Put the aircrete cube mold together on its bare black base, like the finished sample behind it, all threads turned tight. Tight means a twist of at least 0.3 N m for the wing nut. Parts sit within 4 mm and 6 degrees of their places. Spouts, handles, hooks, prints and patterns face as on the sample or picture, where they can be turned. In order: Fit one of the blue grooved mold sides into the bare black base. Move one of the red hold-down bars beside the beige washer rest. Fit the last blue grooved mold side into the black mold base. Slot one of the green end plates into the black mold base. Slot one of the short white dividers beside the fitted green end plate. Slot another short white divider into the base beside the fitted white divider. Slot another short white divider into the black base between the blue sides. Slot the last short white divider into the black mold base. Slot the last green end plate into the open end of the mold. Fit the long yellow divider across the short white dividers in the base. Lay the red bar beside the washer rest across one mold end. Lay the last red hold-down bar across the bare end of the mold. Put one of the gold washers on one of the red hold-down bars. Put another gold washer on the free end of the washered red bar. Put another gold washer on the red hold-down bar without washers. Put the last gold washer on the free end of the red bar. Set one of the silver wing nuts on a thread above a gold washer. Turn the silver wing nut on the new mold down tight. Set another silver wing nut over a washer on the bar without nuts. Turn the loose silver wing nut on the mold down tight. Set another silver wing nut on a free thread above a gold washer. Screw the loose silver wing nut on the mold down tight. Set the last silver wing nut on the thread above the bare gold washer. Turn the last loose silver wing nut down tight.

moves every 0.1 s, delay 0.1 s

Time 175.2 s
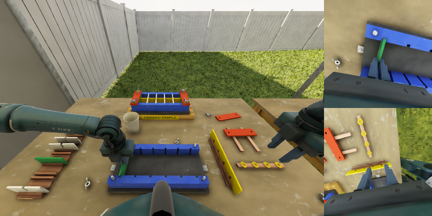C538 R592581297500600500499500400036e635542236 L460618307501600500600499500005e390537291 E500538

hold
hold
hold
hold
L500501499500500500512
hold
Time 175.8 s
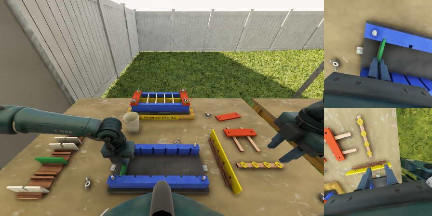C538 R592581297500600500499500400036e635542236 L460619307501600501600499500007e391538291 E500538

hold
hold
L500497500
L500491500
L500482500
L500473500
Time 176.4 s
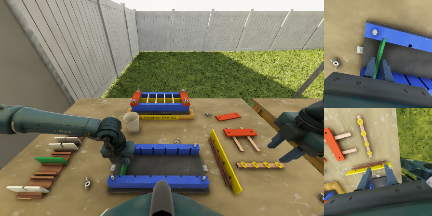C538 R592581297500600500499500400036e635542236 L460618307501600501600499500017e390537291 E500538

L491472503499495500508
L475476507499486500500e480487478
L461485511500479500500
L454494512500475500500
L450500513500473501500
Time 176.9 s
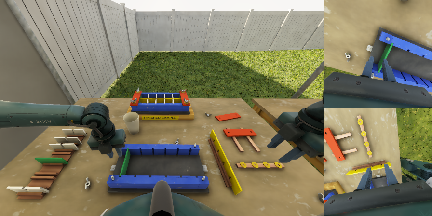C538 R592582297500600500499500400036e635542236 L450606309501600500598499517025e382532281 E500538

L450503514500472501500
L450504514500472501500
L450506514500473500500
L450507514500473500500
L450507513500473501500
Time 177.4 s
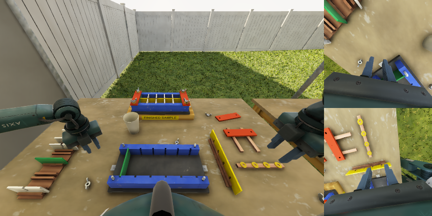C538 R592582297500600500499500400036e635542236 L423607316501600500577499564025e371536264 E500538

L450507513500473501500e495502485
L450508514500472501500e496500488
L450508514500472500500
L450507514500473500500
L453506513500475501500
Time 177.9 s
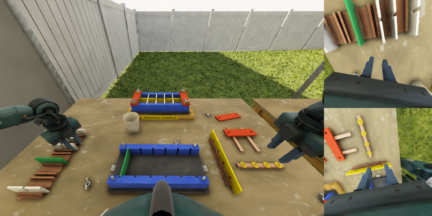C538 R592582296500600500499500400036e635542236 L396611323501600500535500593025e368538256 E500538

L457506512500477501500
L466505510500481501500
L477503506500487500500
L488501504501493500500
hold
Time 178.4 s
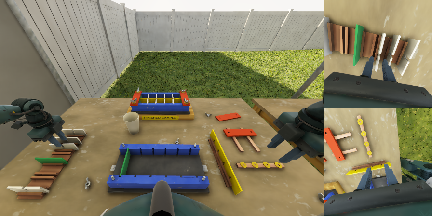C538 R592582297500600500499500400036e635542236 L375614329501600499498501600025e369539257 E500538

hold
hold
hold
L502505500500501501500
L504509500500502501500
